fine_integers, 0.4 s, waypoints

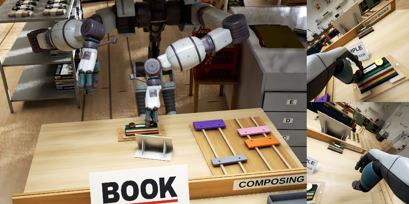R 691 -403 275, 1 0 -100, 90 -44 1, 42, tips 21 27 154, 34 89 155, 9 89 155. L 703 -145 75, 0 0 -100, -100 5 0, 2, tips 4 -42 153, 41 -75 155, 9 -55 87. Base. Camera 2137 -360 1022, -85 14 -50, 17 99 -2
69113,-40342,27462,26587,16641,102,4213,2121,2680,15354,3414,8919,15501,927,8948,15454,70287,-14465,7480,21623,-22743,-3,244,398,-4235,15317,4091,-7505,15451,875,-5534,8709,0,0,0

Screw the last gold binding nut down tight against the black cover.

69105,-40343,27485,26585,16641,107,4218,2137,2670,15353,3411,8925,15498,924,8954,15450,70277,-14479,7527,21617,-22750,-8,1153,2237,-3793,15283,2364,-7849,15402,874,-5533,8677,1,8,1
